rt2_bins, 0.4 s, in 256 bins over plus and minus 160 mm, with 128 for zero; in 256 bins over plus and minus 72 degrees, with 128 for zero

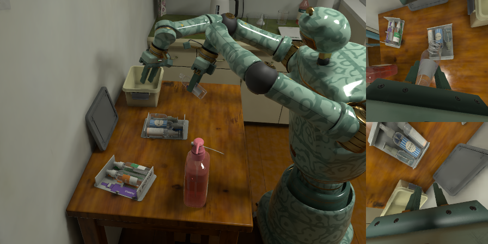R 735 -213 969, 37 -1 -93, 71 65 27, 31. L 565 -113 987, 41 15 -90, -40 -86 -33, 37. Base. Camera 689 926 1618, -7 -79 -60, -100 8 1

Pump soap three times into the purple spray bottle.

0 128 128 129 128 128 128 182 128 128 130 128 128 128 181 128 128 128
